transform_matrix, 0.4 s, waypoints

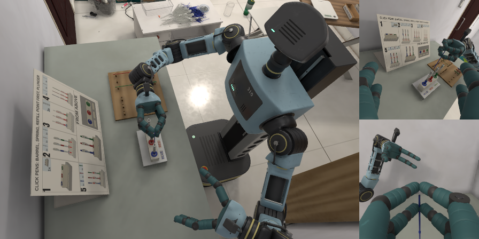R 489 106 270, 1 100 0, 100 -1 0, 0, tips 18 -6 130, 19 7 130, -19 8 131, -19 -7 131. L 434 321 306, 61 -73 -30, -66 -68 32, 112, tips 19 66 131, 19 -66 131, -19 -66 131, -19 66 131. Base. Camera 556 362 875, -23 -41 -88, -96 27 12
right matrix: 0.002 1.000 0.011 0.489 -0.003 -0.011 1.000 0.106 1.000 -0.002 0.003 0.270; gripper: 0.000; thumb: 0.018 -0.006 0.130; index: 0.019 0.007 0.130; middle: -0.019 0.008 0.131; ring: -0.019 -0.007 0.131
left matrix: 0.437 -0.660 0.612 0.434 -0.002 -0.681 -0.733 0.321 0.899 0.319 -0.299 0.306; gripper: 0.112; thumb: 0.019 0.066 0.131; index: 0.019 -0.066 0.131; middle: -0.019 -0.066 0.131; ring: -0.019 0.066 0.131
base: 0.000 0.000 0.000

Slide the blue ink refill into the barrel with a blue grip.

right matrix: 0.003 1.000 0.002 0.487 -0.002 -0.002 1.000 0.106 1.000 -0.003 0.002 0.259; thumb: 0.018 -0.004 0.130; index: 0.019 0.004 0.129; middle: -0.019 0.002 0.128; ring: -0.019 -0.002 0.128
left matrix: 0.436 -0.660 0.612 0.434 -0.003 -0.681 -0.732 0.321 0.900 0.318 -0.299 0.306
